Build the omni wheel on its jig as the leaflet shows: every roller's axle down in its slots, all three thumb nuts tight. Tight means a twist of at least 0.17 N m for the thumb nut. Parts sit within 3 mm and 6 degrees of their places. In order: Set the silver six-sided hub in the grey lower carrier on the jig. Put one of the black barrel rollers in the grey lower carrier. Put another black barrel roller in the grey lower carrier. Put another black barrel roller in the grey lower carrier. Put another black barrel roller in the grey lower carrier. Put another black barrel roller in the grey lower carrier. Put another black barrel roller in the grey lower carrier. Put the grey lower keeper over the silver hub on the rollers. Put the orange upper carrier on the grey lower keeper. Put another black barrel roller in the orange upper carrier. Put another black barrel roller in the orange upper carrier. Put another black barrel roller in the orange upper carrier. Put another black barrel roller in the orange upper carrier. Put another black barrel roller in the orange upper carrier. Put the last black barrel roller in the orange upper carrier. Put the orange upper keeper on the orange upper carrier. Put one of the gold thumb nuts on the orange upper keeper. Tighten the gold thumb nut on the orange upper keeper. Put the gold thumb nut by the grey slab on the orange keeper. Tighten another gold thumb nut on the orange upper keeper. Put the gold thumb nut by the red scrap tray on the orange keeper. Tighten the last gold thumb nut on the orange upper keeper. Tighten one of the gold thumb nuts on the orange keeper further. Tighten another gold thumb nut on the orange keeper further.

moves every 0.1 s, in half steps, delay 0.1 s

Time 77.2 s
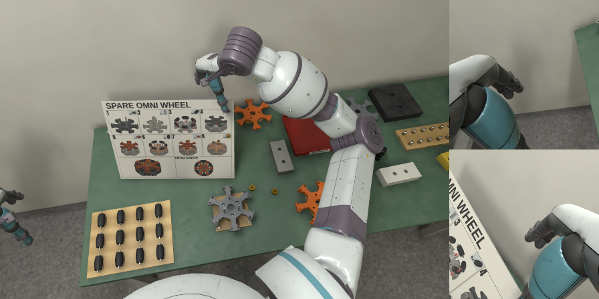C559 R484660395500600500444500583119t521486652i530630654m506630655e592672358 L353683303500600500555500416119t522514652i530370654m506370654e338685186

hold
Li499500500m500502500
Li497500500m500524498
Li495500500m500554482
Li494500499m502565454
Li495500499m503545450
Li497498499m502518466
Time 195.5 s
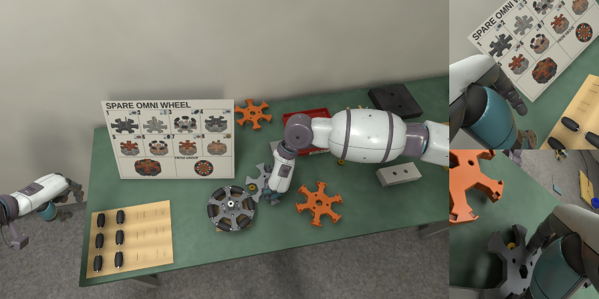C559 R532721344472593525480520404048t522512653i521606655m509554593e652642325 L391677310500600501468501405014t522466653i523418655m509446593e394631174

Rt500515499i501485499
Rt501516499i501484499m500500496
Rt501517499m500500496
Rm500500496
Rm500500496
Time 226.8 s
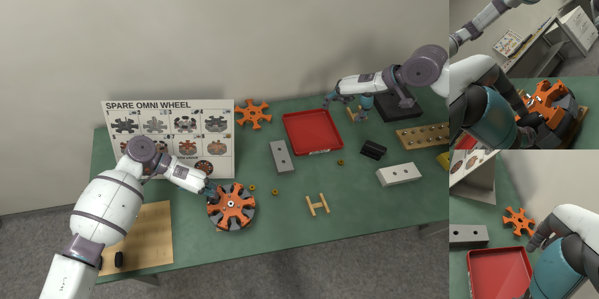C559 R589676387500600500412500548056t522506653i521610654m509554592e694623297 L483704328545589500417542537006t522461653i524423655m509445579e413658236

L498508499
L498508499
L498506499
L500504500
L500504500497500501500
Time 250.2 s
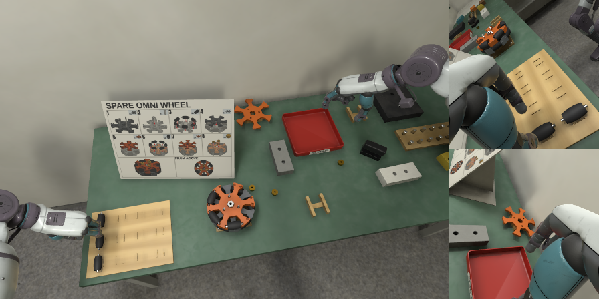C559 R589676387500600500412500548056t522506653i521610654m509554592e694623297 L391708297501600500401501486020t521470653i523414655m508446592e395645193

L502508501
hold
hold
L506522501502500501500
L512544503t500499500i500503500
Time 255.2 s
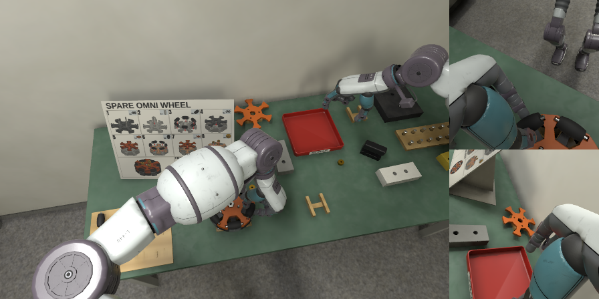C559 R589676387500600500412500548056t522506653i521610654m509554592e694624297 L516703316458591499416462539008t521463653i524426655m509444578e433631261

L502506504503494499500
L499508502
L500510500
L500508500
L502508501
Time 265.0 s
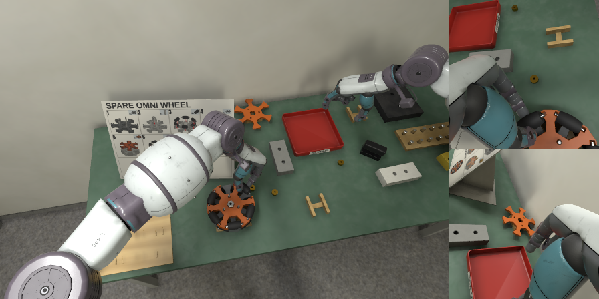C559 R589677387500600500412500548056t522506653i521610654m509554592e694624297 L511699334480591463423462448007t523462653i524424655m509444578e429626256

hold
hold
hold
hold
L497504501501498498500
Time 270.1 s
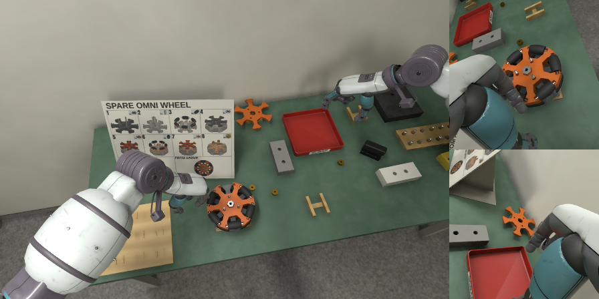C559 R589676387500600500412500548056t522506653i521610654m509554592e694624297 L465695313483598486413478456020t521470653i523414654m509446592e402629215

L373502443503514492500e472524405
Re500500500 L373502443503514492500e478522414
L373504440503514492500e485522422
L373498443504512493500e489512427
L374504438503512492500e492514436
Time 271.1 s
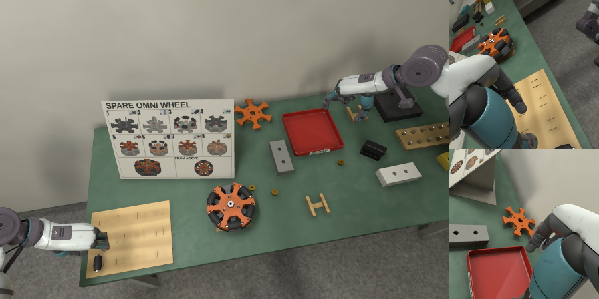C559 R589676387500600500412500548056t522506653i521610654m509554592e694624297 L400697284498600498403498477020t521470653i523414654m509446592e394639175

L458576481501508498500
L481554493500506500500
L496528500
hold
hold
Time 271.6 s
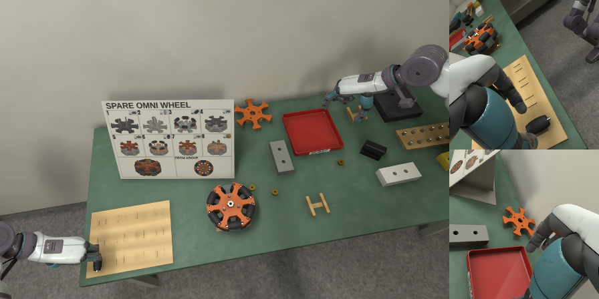C559 R589677387500600500412500548056t522506653i521610654m509554592e694624297 L392711280500600499401500483020t521470653i523414654m509446592e394644175

hold
L509524501502500501500
L516544501t500498500e500506496
L512550500t500495500i500503500e500506500
L505540503e501506503
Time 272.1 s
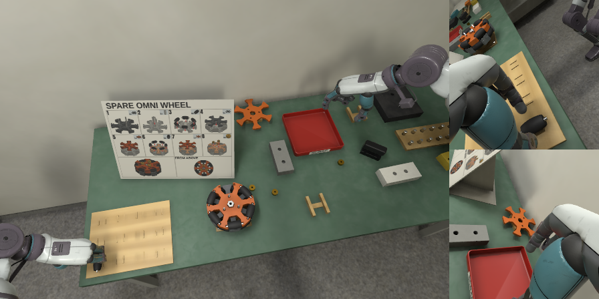C559 R589676387500600500412500548056t522506653i521610654m509554592e694624297 L395717280500600500401500483019t521469653i523414654m509446592e394645174

L502526501501500498500t500496500i500503500
L500508500t500496500i500503500
Li500503500
Lt500496500i500503500
Lt500496500i500503500
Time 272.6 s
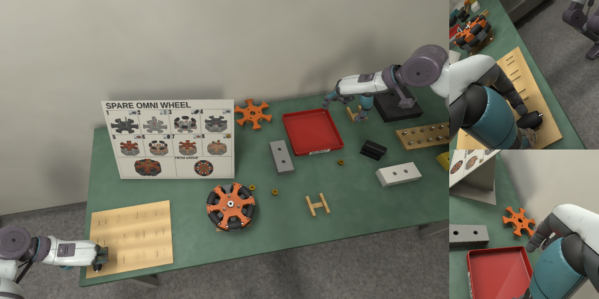C559 R589676387500600500412500548056t522506653i521610654m509554592e694624297 L395721280500600500401500483010t521463653i523419654m509446592e394646175

Lt500496500i500503500
Lt500499500i500501500
Lt501495499i501505499m500500499
Lt501491497i501509497m500501496
Lt501489497i502510497
L502496501t501489496i502511497m500500496
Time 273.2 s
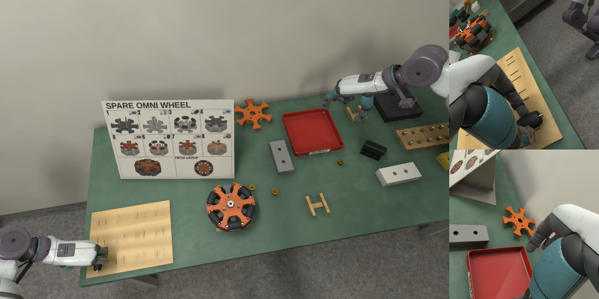C559 R589676387500600500412500548056t522506653i521610654m509554592e694624297 L395721280500600501401500483006t522460653i523421654m509446591e394646175

L502478501500498500500t501489497m500500496
L503452502498494499500m500500496
L507420504497490498500m500500496
L514400508497486498500e500474488
L534396521495478497500m500500496e500472496
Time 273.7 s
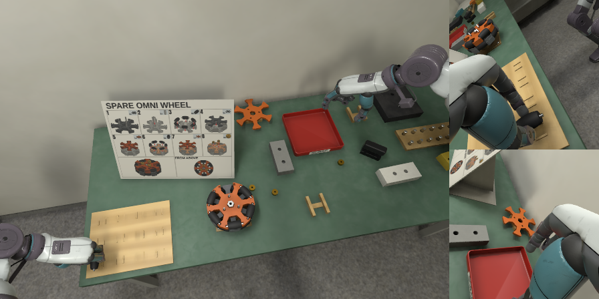C559 R589676387500600500412500548056t522506653i521610654m509554592e694624297 L396712281501600499402501479005t521460653i524422654m509446584e394644174

L558410536490468496500e501476503
L582444551489462495500e500484514
L599476561489460495500m500498498e500488526
L607496566489458495500e501490529
L610500566488458497500e502490539
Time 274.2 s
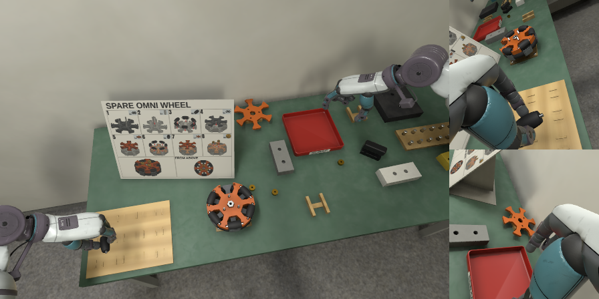C559 R589676387500600500412500548056t522506653i521610654m509554592e694624297 L413693291504600492412500452005t521460653i524422654m509446580e394639176

L610500566488458497500e503488544
L612500567489458498500e506484555
L611502568488456500500e508480559
L609502567487456502500e512476568
L610502566487458502500e517472579
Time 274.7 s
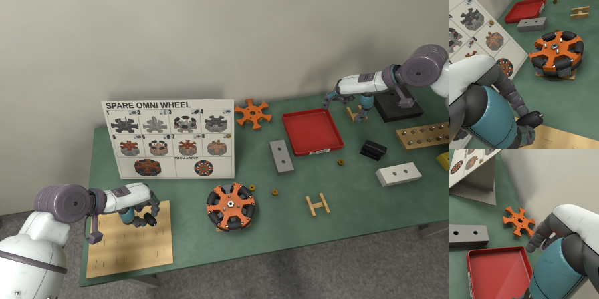C559 R589676387500600500412500548056t522506653i521610654m509554592e694624297 L442693308510598481437492423006t521459653i524422654m509444579e395634190

L612504567487460502500e523466587
L611502568486460503500e531458594
L612502567485458505500e540456602
L612504567484458507500e550454609
L607508566484460507500e560454612
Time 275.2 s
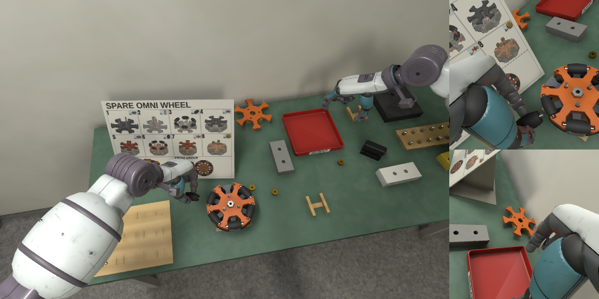C559 R589677387500600500412500548056t522506653i521610654m509554592e694624297 L471693325517595472471478407006t521459653i524422654m509444579e403624214

L595526559484460507500e562462604
L578544548483462508500e561476595
L548548532489470507500e548488570
L524544517492480505500e529500541
L507524504498490503500e511502516
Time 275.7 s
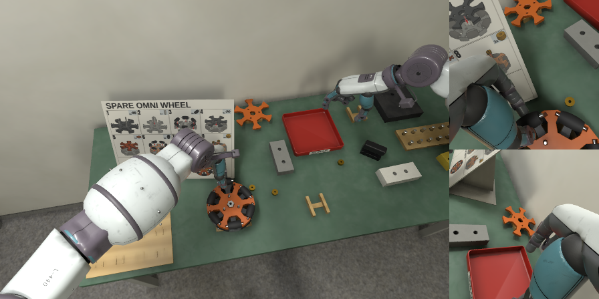C559 R589677387500600500412500548056t522506653i521610654m509554592e694624297 L494701339522591464506462408006t521459653i524422654m509444579e419617242

hold
L500500500
Lt503489497
hold
L497504498499496502500
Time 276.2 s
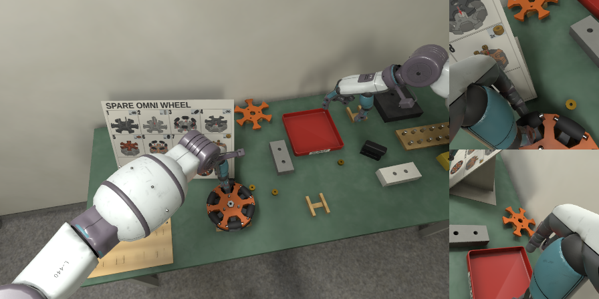C559 R589676387500600500412500548056t522506653i521610654m509554592e694624297 L495703339522591464509462408006t522459653i524422654m509444579e419617242

L496506495498490503500
L498508496
L498508499499498502500
L500510500
L500508500
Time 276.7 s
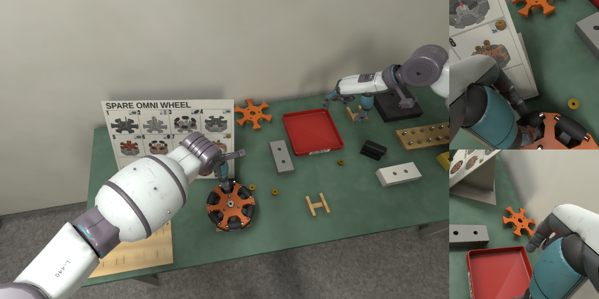C559 R589676387500600500412500548056t522506653i521610654m509554592e694624297 L494705338522591464514461409006t522460653i524422654m509444579e420617243

L498508499
hold
L498504499
L500504500499500502500
L502504501498500511500
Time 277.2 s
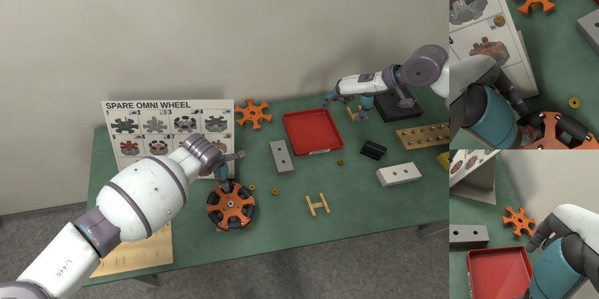C559 R589676387500600500412500548056t522506653i521610654m509554592e694624297 L494706338522591464514461409006t522460653i524422654m509444579e419617243

L503504502496500518500
L508504503495500523500
L508504503496500521500e537470532
L506506501499500513500
L503510499499500506500
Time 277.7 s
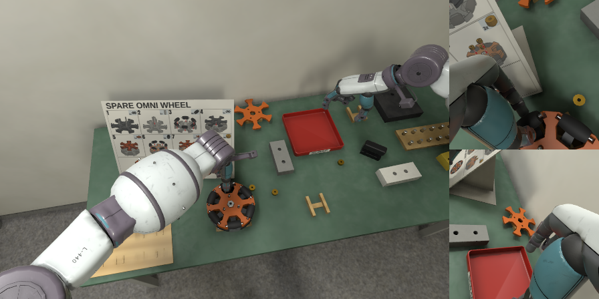C559 R589676387500600500412500548056t522506653i521610654m509554592e694624297 L494707339509592461520460410006t521460653i524422654m509444579e426612249

L501512498
L499500502500500500500
L500498500i500508498
hold
hold
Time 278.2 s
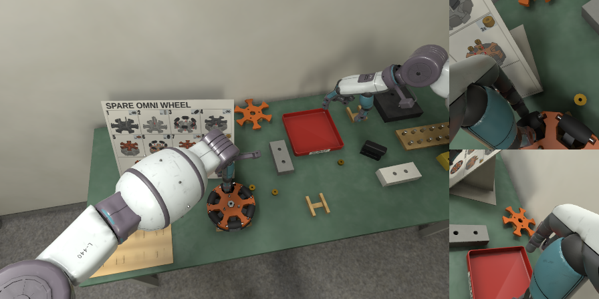C559 R589676387500600500412500548056t522506653i521610654m509554592e694624297 L495707339507592461521461410007t521460653i524423654m509444579e427611249

hold
hold
L500494500
L500484500
L500480500
L501480498
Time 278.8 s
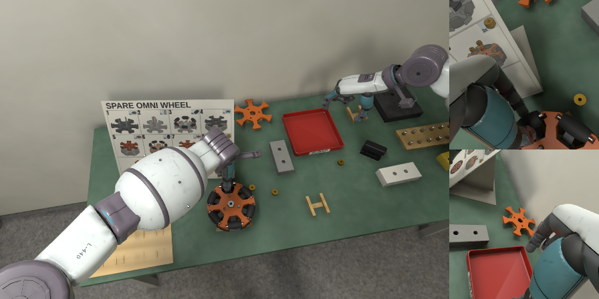C559 R589677387500600500412500548056t522506653i521610654m509554592e694624297 L495706339507592461521461410006t522460653i523422654m509444579e427611249

L501488498
L500496500
hold
hold
hold
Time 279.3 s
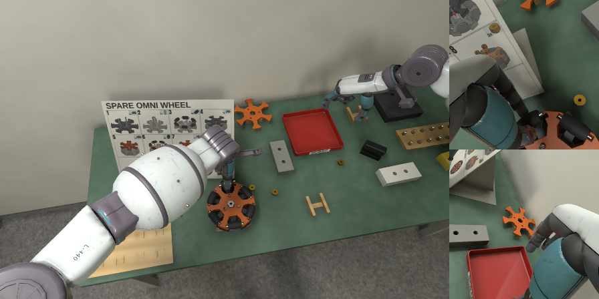C559 R589676387500600500412500548056t522506653i521610654m509554592e694624297 L495703339507592461521461410006t523459653i523422654m509444579e427610249

L500502500500506496500
L498504499501510491500
L496506500503512488500
L497506501503514488500
L497506501501508491500
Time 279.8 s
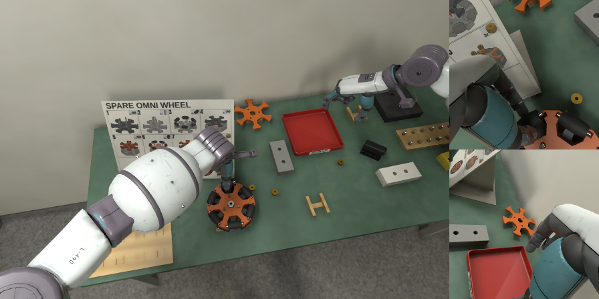C559 R589676387500600500412500548056t522506653i521610654m509554592e694624297 L495704339509592461513461409006t523459653i523422654m509444579e424613247

L500508500e497506498
L500508500e500500500
L501508498
L498508499
L497506501t501489497i502510497
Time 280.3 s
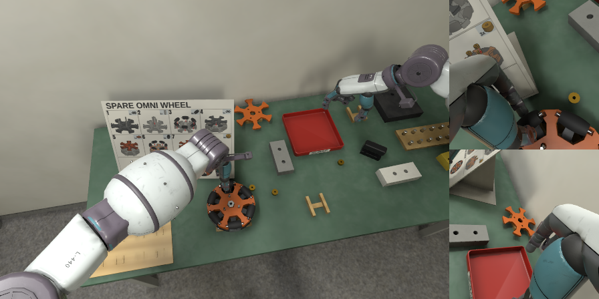C559 R589676387500600500412500548056t522506653i521610654m509554592e694624297 L495706339511592461508460409006t523459653i523422654m509444579e422615246

L497504501
L500504500501502503500
L503504499498502511500
L504504500497500520500
L506504501497500524500
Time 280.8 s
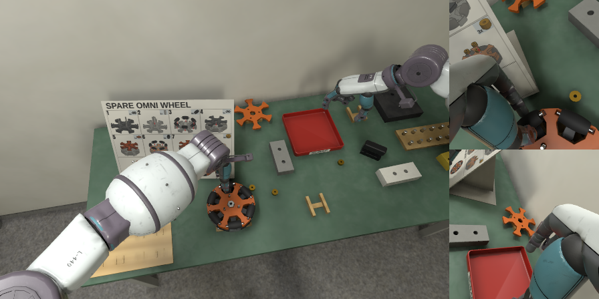C559 R589676387500600500412500548056t522506653i521610654m509554592e694624297 L494707338508592461509460409006t523460653i524422654m509444579e423615247

L506504501496500521500e538472530
L504506500497500512500
L503504502
L500508500
L500508500
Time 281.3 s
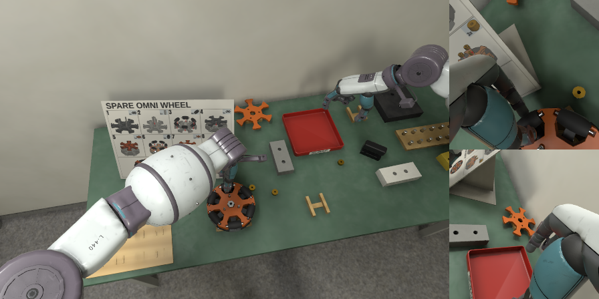C559 R589677387500600500412500548056t522506653i521610654m509554592e694624297 L495708339496591459515460410006t523460653i524422654m509444579e430610253

hold
hold
L500500500
hold
hold
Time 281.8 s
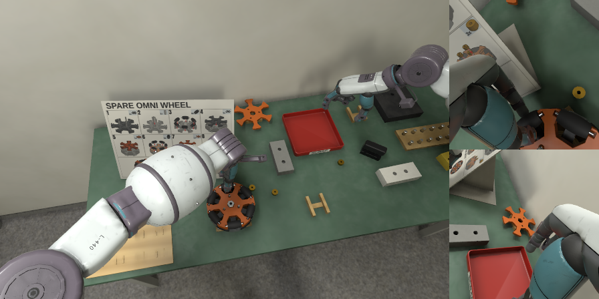C559 R589676387500600500412500548056t522506653i521610654m509554592e694624297 L495709339495591459515460410006t523460653i524422654m509444579e430611253

hold
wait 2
L498492499
L498482499
L500474500t500489497
L501474498
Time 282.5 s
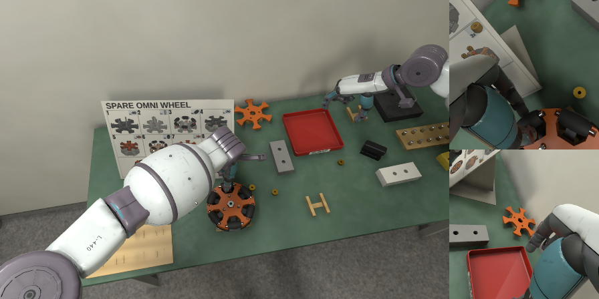C559 R589677387500600500412500548056t522506653i521610654m509554592e694624297 L495706339496591459515460410006t523460653i524422654m509444579e430610252

L500484500
hold
hold
hold
hold
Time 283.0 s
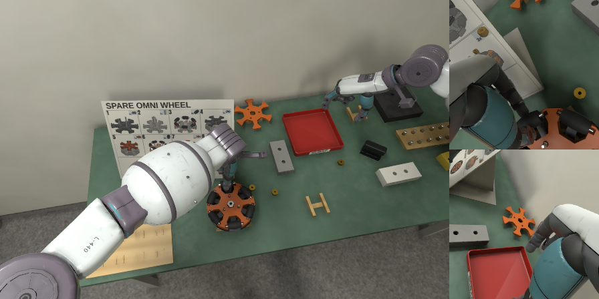C559 R589677387500600500412500548056t522506653i521610654m509554592e694624297 L495704339496591459515460410006t522460653i524422654m509444579e430609252

L498500499503498492500
L497500501503496483500
L493502500504496479500
L493504500503496476500e469524474
L496506500503496483500
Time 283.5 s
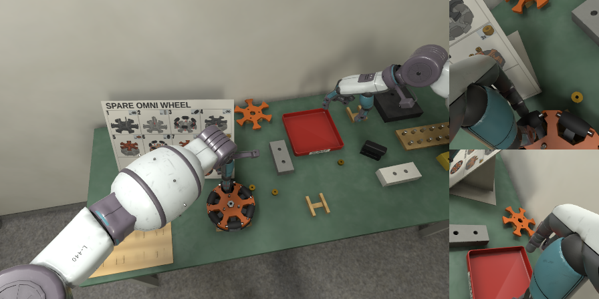C559 R589676387500600500412500548056t522506653i521610654m509554592e694624297 L494704339507592461512460409006t522460653i524422654m509444579e425612248

L498508499501498494500
L503510499
L500508500
L498508499
L497506498
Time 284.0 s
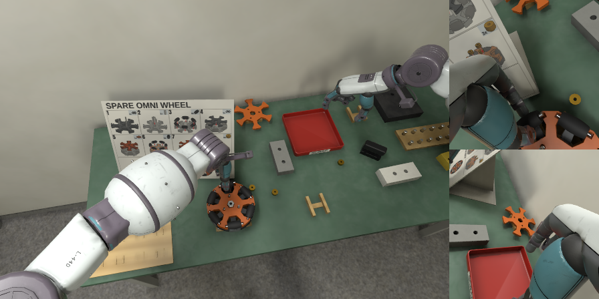C559 R589677387500600500412500548056t522506653i521610654m509554592e694624297 L494706339512592462511460409006t522460653i524422654m509444579e423615246

L498504499
L500504500501500503500
L502504501498500511500
L503504502496500518500
L508504503495500523500
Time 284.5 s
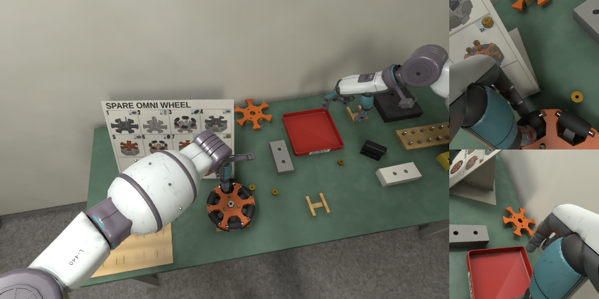C559 R589676387500600500412500548056t522506653i521610654m509554592e694624297 L494707339508592461513460409006t522460653i524422654m509444579e424614247

L508504503496500521500
L504504500499500513500
L502504501
L500506500
L500508500
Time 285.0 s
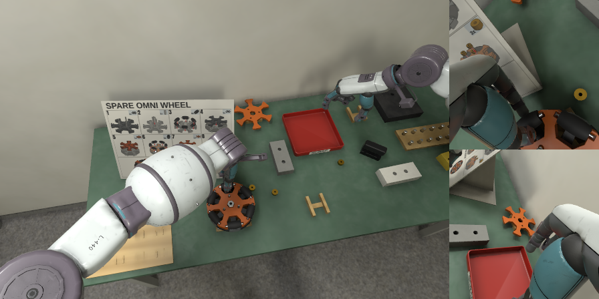C559 R589676387500600500412500548056t522506653i521610654m509554592e694624297 L495708339497591459518460410006t522460653i524422654m509444579e430611253

hold
hold
hold
hold
L500496500
L500488500e500488496
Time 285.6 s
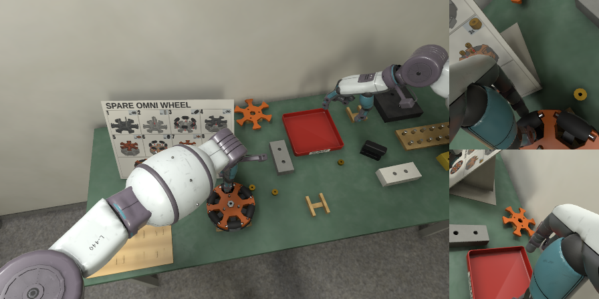C559 R589676387500600500412500548056t522506653i521610654m509554592e694624297 L495709339497591459518460410006t522460653i524422654m509444579e430611253

L500484500e504486498
L500482500
L500482500
L500482500
L500490500
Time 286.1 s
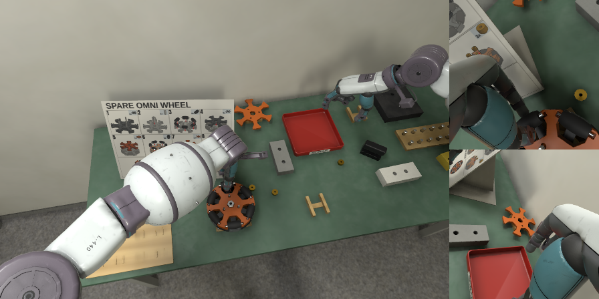C559 R589676387500600500412500548056t522506653i521610654m509554592e694624297 L495705339497591459518460410006t522460653i524422654m509444579e430609252

L500496500
hold
hold
hold
L498500499500500493500
L496502500502500485500
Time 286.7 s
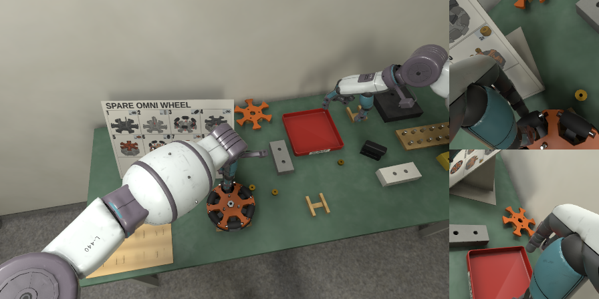C559 R589676387500600500412500548056t522506653i521610654m509554592e694624297 L495703339497591459518460410006t522460653i524422654m509444579e430608252

L493504500504500479500
L494504499505500477500
L496506500503500483500
L498508499
L503510499e500500500
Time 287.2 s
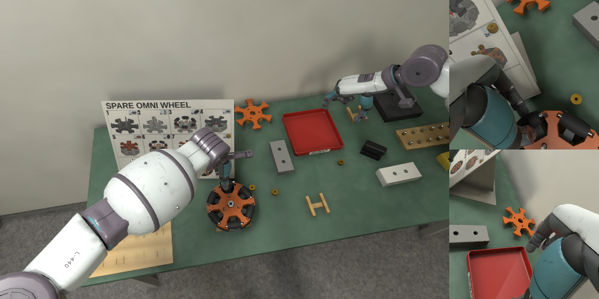C559 R589676387500600500412500548056t522506653i521610654m509554592e694624297 L494705339512592462511460409006t522460653i524422654m509444579e423615246

L502508501
L500506500
L497508498
hold
L498504499498500503500
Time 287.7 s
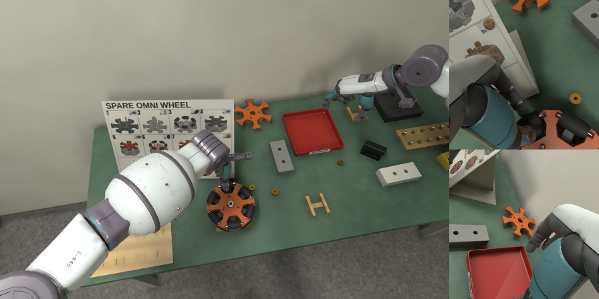C559 R589676387500600500412500548056t522506653i521610654m509554592e694624297 L494707339512592462511460409006t522460653i524422654m509444579e423615246

L502504501497500512500
L506504501497500520500
L508504503498500522500
L506504501497500520500
L502504501499500513500
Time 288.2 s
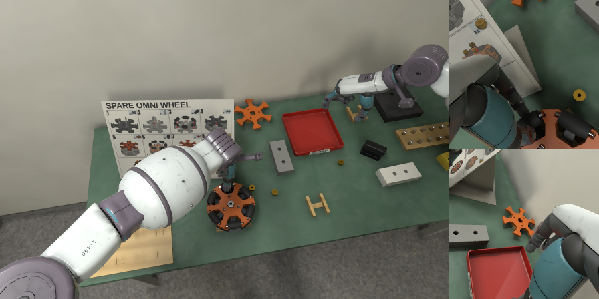C559 R589676387500600500412500548056t522506653i521610654m509554592e694624297 L495708339500591460517460410006t522460653i524422654m509444579e428612251

L502506501t503489497i501509498
L500506500499502502500
L500508500e503496502
L500506500500500500500
hold
